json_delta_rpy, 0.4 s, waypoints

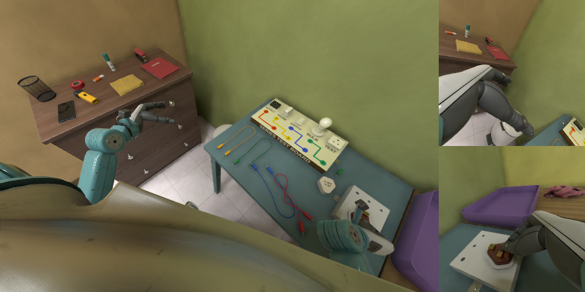R 300 -418 79, 66 -36 -66, -47 -88 0, 0, tips 19 42 125, 17 51 125, 6 44 67. L 429 339 219, 68 -63 -39, -65 -76 9, 96, tips 15 12 123, 21 -106 124, 4 -106 125. Base. Camera 109 21 616, 51 17 -84, 32 -95 0

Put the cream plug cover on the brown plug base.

{"right": {"position": {"x": 23.4, "y": 23.5, "z": 7.1}, "rotation": {"roll": -0.1, "pitch": -0.1, "yaw": -1.5}, "grip": 0.34, "thumb": {"thumb_x": -3.3, "thumb_y": -34.5, "thumb_z": 0.1}, "index": {"index_x": -2.5, "index_y": 30.7, "index_z": 0.8}, "middle": {"middle_x": 0.0, "middle_y": -0.4, "middle_z": 6.8}}, "left": {"position": {"x": 0.0, "y": 0.9, "z": -0.3}}, "base": {"forward": -0.1, "left": 0.0, "turn_left": 0.0}}
